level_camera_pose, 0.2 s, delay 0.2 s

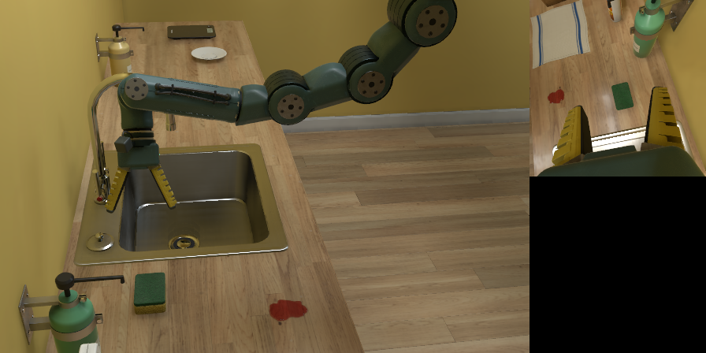R -230 696 971, 7 86 -51, -99 0 -14, 92. Base. Camera 1822, 1 53 85, 100 -2 0
R442674493507586449401500486092 B500500500

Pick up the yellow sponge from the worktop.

R442683493
